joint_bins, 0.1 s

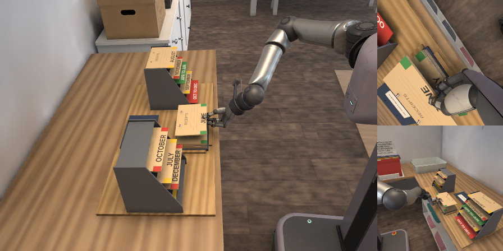R joints 79 53 68 116 16 58 87, 540 -137 845, 99 10 -11, -10 -11 -99, 0, tips 14 33 104, 19 45 105, 5 44 104, -9 32 49. Torso joints 765. Base. Camera 433 758 1561, 15 -76 -64, -99 -14 -6

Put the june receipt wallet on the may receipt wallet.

130 126 127 125 139 127 122 2 128 128 128 128 128 128 128 128 128 128 128 128 128 128 128 128
